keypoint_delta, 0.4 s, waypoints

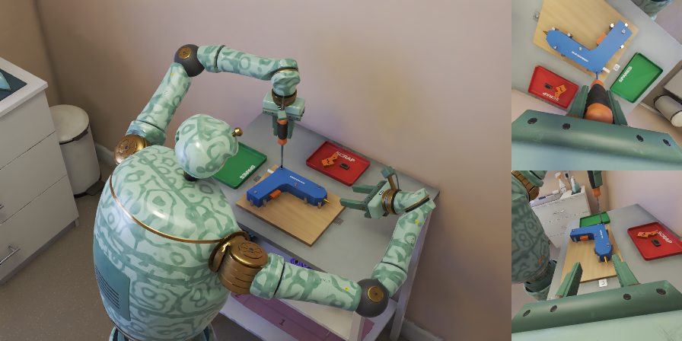R 260 1391 1311, -73 41 55, 60 1 80, 56. L 75 1318 1496, 0 100 -1, -95 0 32, 31. Base. Camera 1514, 0 70 71, 100 0 0

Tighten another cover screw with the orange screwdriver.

R500500500 L502505498537499501464499501 B500500500
